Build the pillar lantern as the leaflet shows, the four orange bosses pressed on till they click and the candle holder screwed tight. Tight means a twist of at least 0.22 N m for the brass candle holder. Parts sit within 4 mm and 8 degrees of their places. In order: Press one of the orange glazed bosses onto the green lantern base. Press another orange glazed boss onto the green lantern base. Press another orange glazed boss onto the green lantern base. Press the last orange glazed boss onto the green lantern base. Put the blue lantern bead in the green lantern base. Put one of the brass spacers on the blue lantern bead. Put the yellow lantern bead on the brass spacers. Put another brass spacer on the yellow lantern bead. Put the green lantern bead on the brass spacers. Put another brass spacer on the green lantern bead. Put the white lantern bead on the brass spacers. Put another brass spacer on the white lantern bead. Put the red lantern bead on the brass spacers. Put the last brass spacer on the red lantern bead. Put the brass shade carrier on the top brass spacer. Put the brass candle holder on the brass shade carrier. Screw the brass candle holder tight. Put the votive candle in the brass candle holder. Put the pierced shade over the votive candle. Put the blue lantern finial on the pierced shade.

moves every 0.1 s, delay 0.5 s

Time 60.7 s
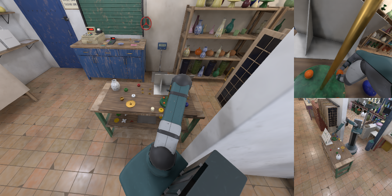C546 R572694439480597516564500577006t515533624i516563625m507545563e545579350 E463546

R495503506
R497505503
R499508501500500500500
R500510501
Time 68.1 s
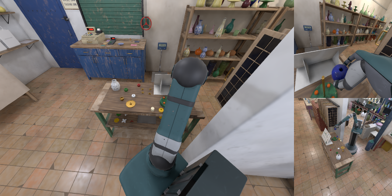C546 R569634423472587541583500556032t514515624i515579625m507545563e532542314 E463546

R496500506500499500500
R492501513500498500500
R489502519500497500500
R488502521500497500500
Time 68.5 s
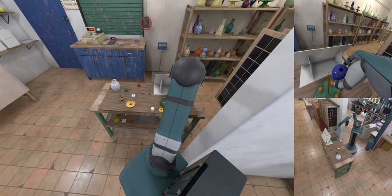C546 R565637423471587541582500558032t515515624i515579625m507545563e532543315 E463546

R490503516500498500500
R494504510501499500500
R497506504501499500500
R499508501
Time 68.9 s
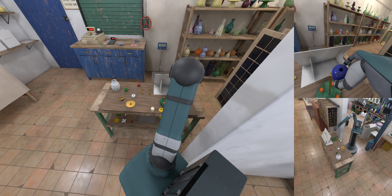C546 R563637426471587540581500559032t515515624i515579625m507545563e532544317 E463546

R500512500
R500517499
R500524499
R501530500
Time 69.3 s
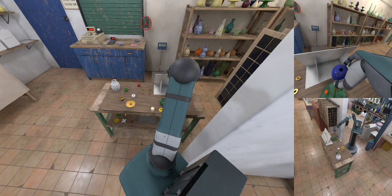C546 R559639433469587539579500562032t515515624i515579625m507545563e532546322 E463546

R501540500
R500546500
R500549500
R500548499
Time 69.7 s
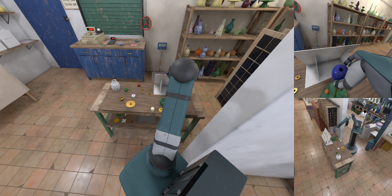C546 R559645433469587539578500562032t515515624i515579625m507545563e533548325 E463546

R500549499
R500548500
R501544500
R501537499
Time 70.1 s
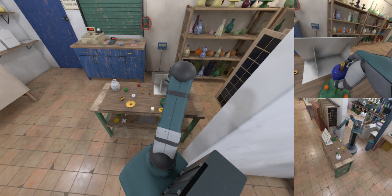C546 R559661433469587539578500562032t514515624i515579625m507545563e535555333 E463546

R500528499
R500519500
R501512499500500500500
R500508499
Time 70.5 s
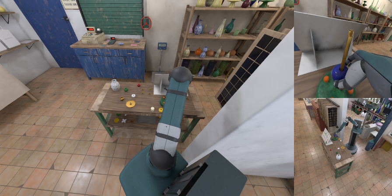C546 R559683433469587539578500562032t514515624i515579625m507545563e539567344 E463546

R500504500
hold
hold
Rt501512499i501488499
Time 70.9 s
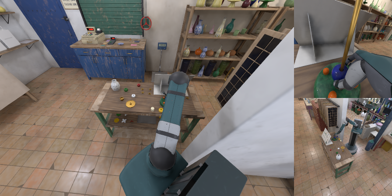C546 R559695433469587539578500562032t514515624i515579625m507545563e541576350 E463546

Rt501504501i501498501m500500501
Rt501491502i500508502m500499505
Rt500478500i500522499m500500506
Rt500476498i500524497m500500506
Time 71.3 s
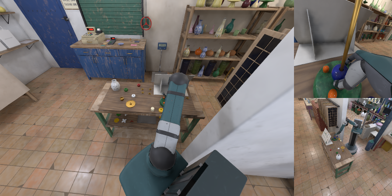C546 R559698433469587539578500562032t515515624i515579625m507545563e541577351 E463546

Rt500480497m499500506
Rt500477495i500520495m499500505
Rt501473494i501524494
Rt501470493i501527492m500500502
Rt501467492i501528491
Rt502464490i502532489
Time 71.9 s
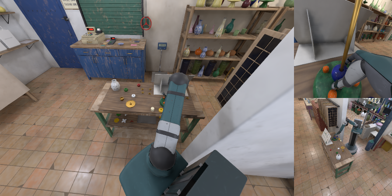C546 R559698433469587539578500562042t515509627i515587628m507544569e541577351 E463546

Rt502461488i502535487
Rt502457485i502538485
Rt502452481i503541483
Rt502450479i503544481
Rt501449478i503547478
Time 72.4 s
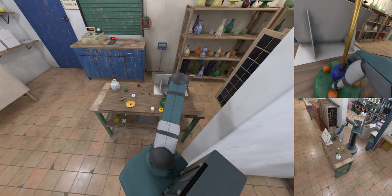C546 R559698433469587539578500562041t515509627i515587628m506544574e541577351 E463546

Rt502448476i503549477
Rt502449477i502550477
R498497499t499483495i499517494
R498492495499501501500t497493497i498507494
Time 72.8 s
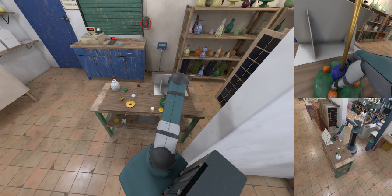C546 R559698433469587539578500562042t515509627i515586628m506544574e541577351 E463546

R497483487t497497496i498502491
R493476476499501501500t498504493i500487483
R488471470499501501500t500510487i501487485
R480471467499500502500t501512484i501491491
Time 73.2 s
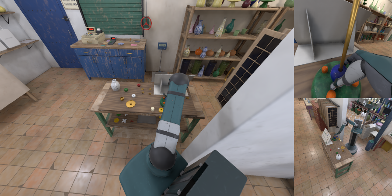C546 R560698433470586540578498562043t518506627i517584628m506544575e542577351 E463546

R470474472500497501500t500511488i500497498
R460478484500493500500t499502497i500498499m500500499
R454483500500491500500t499502500i500496499m500500498
R452488514500490500500t500502499i500499500m500499500
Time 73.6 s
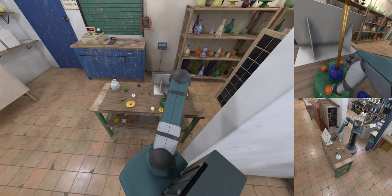C546 R558688424469586540579500561037t516509619i516578610m506544575e540566344 E463546

R453495524500489500500t500501499i500498500m500499500
R456502532500490500500t501500498i500502500m500500501
R460509536500491500500t501501499
R463514538500492500500
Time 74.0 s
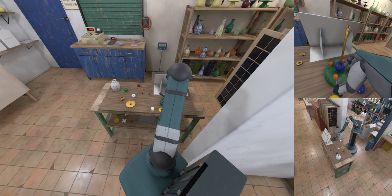C546 R545679416467586538575500566028t516517609i516574607m506544574e534558337 E463546

R466517539500493500500
R468519540500494500500
R469521539500494500500
R470522539501495500500
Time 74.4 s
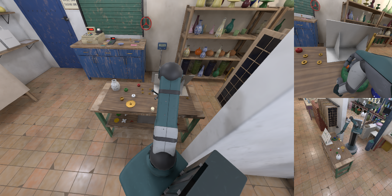C546 R526678427462586533565500576026t516518607i517573607m506543574e526558339 E463546

R471523539501495500500
R472523539500496500500
R474524537500496500500
R476524535501497500500
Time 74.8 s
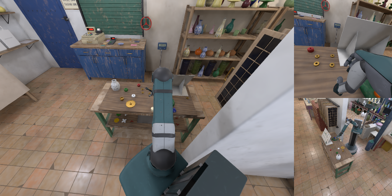C546 R512686443459587528557500582025t517520607i517575607m506544574e520569349 E463546

R481521529501498500500
R487516520501498500500
R494511511
hold
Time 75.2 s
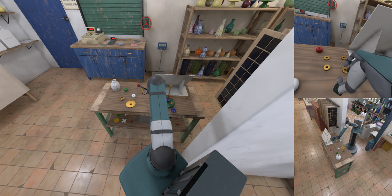C546 R499696460457587524550501586025t517520607i517575607m506544574e514586358 E463546

hold
hold
hold
hold
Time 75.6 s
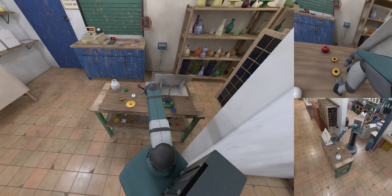C546 R492704471456587523547500588025t517520607i517575607m506544574e510604364 E463546

R498502502
R496504504
R494508507500499500500
R492511508
R493512507
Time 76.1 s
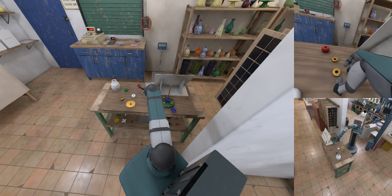C546 R492704471456587523547500588025t517520607i517575607m506544574e510605364 E463546

R494512506t500504500i500495501
R496510504
R498508502500500500500i500495500
R500504500i501494500
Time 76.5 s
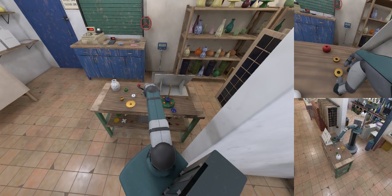C546 R490707473456587523546500589025t517520607i517575607m506544574e509608364 E463546

Rt501503500
Ri501495500
Rt500503500i500494500
Rt499500499i500498499
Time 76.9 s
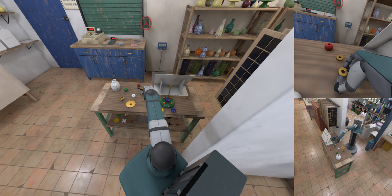C546 R487712476455587522546501589019t517523607i517570608m506544574e508617365 E463546

Rt500503498i501496497m500500497
Rt500506497i501494496
Rt500504499i500496498m500500497
R500499500t499500500i500497499m500500497
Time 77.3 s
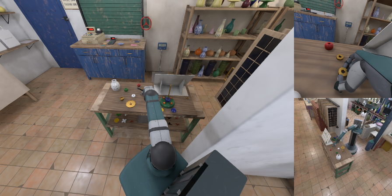C546 R487712476455587523546500589015t517525607i518565608m506544574e508618365 E463546

R502493499t500500499m500500497
R505485497m500500497
R512474491501501500500m500500497
R519466484500502500500
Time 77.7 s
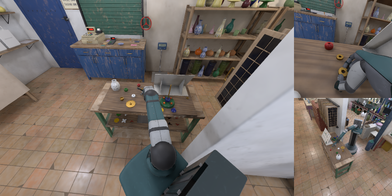C546 R487712475455587523546500589013t517526606i518565608m506544572e508618365 E463546

R524461479500503500500m500501498
R528460477500504500500t500502499i501496498m500501498
R529462477500504500500t500503499m500501498
R530463476499504499500i501495498m500500498
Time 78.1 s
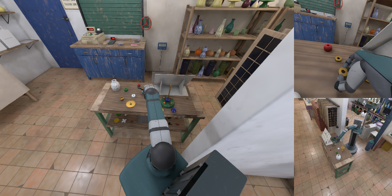C546 R489708474456587523546500589014t517526606i517565608m506544568e509614365 E463546

R531463476499504499500t500504499i501494498
R532463476500505500500t500504498i501493497m500500499
R533463477500505500500
R534464478499505500500t500506498i501490497
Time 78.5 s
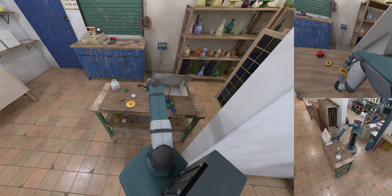C546 R500692466457586527551499586014t517526606i518565608m506545565e513592361 E463546

R535465479499506500500
R537465480499506500500
R538464481499507500500
R537465481499507500500
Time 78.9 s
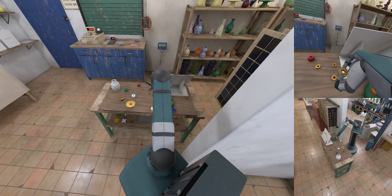C546 R514676455459586530557498582013t517527606i518565608m506545563e519573352 E463546

R537465480499507500500
R538466479499507500500
R539468478499508500500
R540473477499508500500
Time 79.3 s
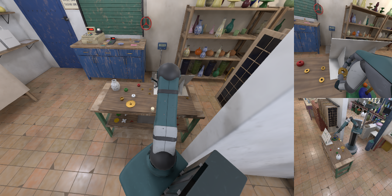C546 R529660446462586533564499577013t517527607i517565609m506545563e524560341 E463546

R540486478499508500500
R536500480499507500500
R525509487500505500500
R514512493500503500500t500504498i502493496m500500499
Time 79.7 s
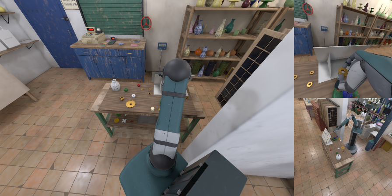C546 R547644437466586537573500568013t517527607i517565609m506545563e529548326 E463546

R507508497t500502498i501495497
Rm500500501
hold
Rm500500502
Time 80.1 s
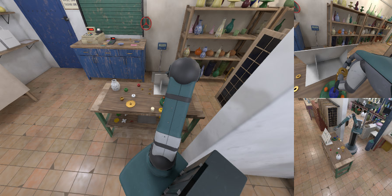C546 R560641429469587540579500561013t517527607i517565609m506545563e531545321 E463546

R500500500
R497500504500499500500
R494501509
R492502513500498500500
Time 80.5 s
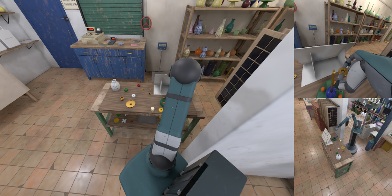C546 R562644428470587540580500559013t517527607i517565608m506545563e533546322 E463546

R492503515500497500500
R494504512
R496505507
R497507502
R499509500
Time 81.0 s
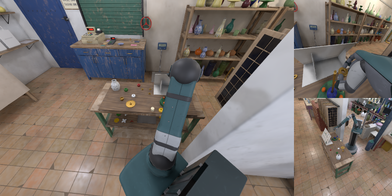C546 R561644430469587540580500560013t518527607i517565608m506545565e533547324 E463546

R500513500
R500517500
R500524500
R500531500
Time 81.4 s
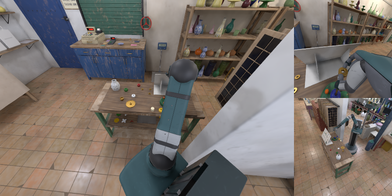C546 R559646434469587539578500562013t518527607i517565608m506545565e533549327 E463546

R500541500
R500547500
R500549500
R500548500t499502499i501494497
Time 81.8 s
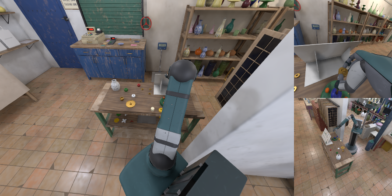C546 R558652435469587539578500562013t518527607i517565608m506545565e534551329 E463546

R500545499
R501539499
R501529500
R501520500
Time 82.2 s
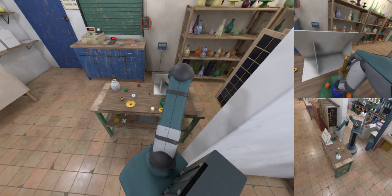C546 R558671435468587539578501562013t518527607i517565608m506545565e537562340 E463546

R500512499
R500508499
R500504500
hold
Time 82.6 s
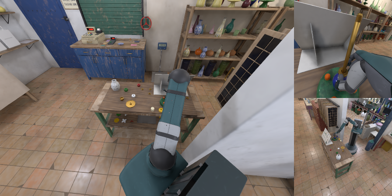C546 R558688435468587539578501562013t517527607i517565608m506545565e539571347 E463546

Ri501494498
hold
Rt499502499
Rt500500503i500498505m500500501
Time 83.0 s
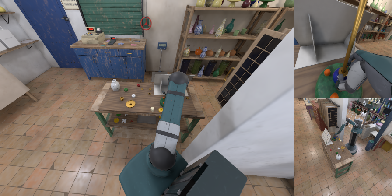C546 R558695435468587539578500562013t517527607i517565608m506545565e540575350 E463546

Rt502491512i498512515m500499503
Rt499476517i496531516m500499505
Rt498470513i497540511m500500506
Rt500475505i500527501m500500506
R500499500t499485498
Rt499492498i501503499
Rm500500501
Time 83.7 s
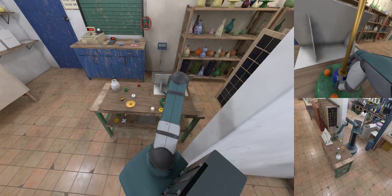C546 R559694435469586540578500562016t518523612i517565614m506544566e540575350 E463546

hold
hold
R501495496t500505502i500494501
R503489491t500512502i500488501
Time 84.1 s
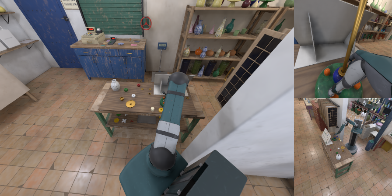C546 R558695435469587539578500562067t517492624i515605624m506544573e540576350 E463546

R502484479500501500500t500512501
R499483466500502500500t500511500i500495498
R493488459i500501499
R485496457500500500500t500505499i500497500
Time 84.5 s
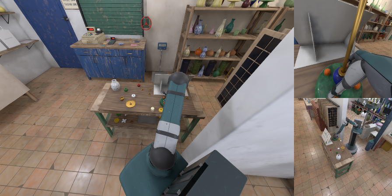C546 R558695434469587539578500562070t516488623i515602625m506544574e540575350 E463546

R477506459500498500500t499500500i500493500
R471515463500497500500t500503500i500497500
R470520468499496500500t500505500i500498500
R473522473499496500500t500502500i500502500
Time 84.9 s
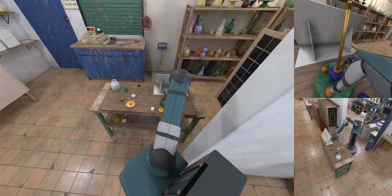C546 R559688424470587540580500561049t516502625i515590625m506544574e540565343 E463546

R481518482500497500500
R489514490
R494508496
hold
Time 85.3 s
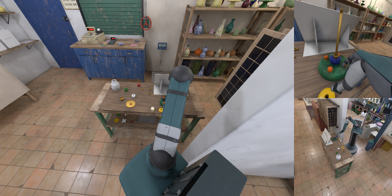C546 R550691408469586540578499562045t515504625i515585626m506544574e538563342 E463546

hold
hold
R499503505500499500500
R497507510t500503500i500495500
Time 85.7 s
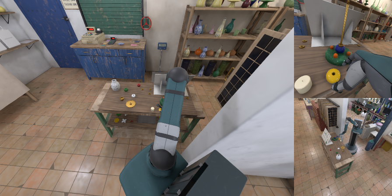C546 R542698399467587538575499566044t515507625i515587626m506544574e536567346 E463546

R495513512499498500500
R494516512i500495500
R496514509500499500500t500503500i500495500
R498510505i500495500
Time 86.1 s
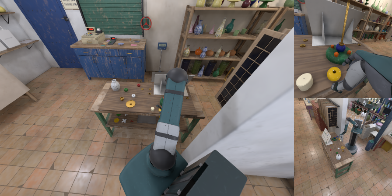C546 R541699399467587538575500566044t515507625i515587626m506544574e536568346 E463546

R499505502t500503500i500495500
R500502500500500500500t500503500i500499500
Rt500504500i500501500
Rt500501500i500497500
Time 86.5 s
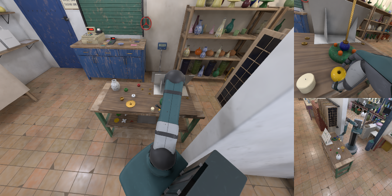C546 R539705404466587536573500568038t515509625i515581626m506544574e535573350 E463546

Rt500505499i500492499m500500499
Rt501510499i501487498m500500497
Rt500513499i501487498
Rt500515498i501486498m500500497
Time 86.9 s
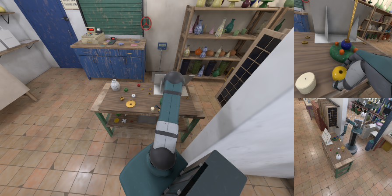C546 R539707405466587536573500568034t515512625i515578626m506544574e535576352 E463546

R500498500m500500497
R500492500m500500497
R501484501t501514498m500500497
R504469503500501500500
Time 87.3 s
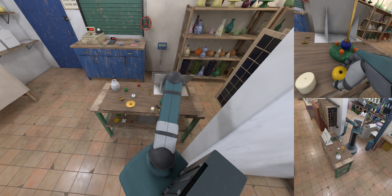C546 R539707405466587536573500568032t515513624i515575625m506544572e535576352 E463546

R508457505m500500497
R510449507500502500500
R510447508m500500497
R511446508500502500500
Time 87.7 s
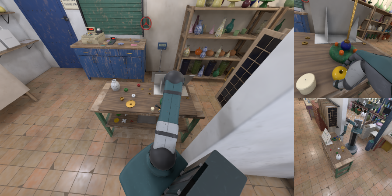C546 R539705405466587536573500568031t515514624i515576625m506544568e535575351 E463546

R512446508500502500500
R511446508t500513498m500501499
R511447509500501500500
R513448510500502500500
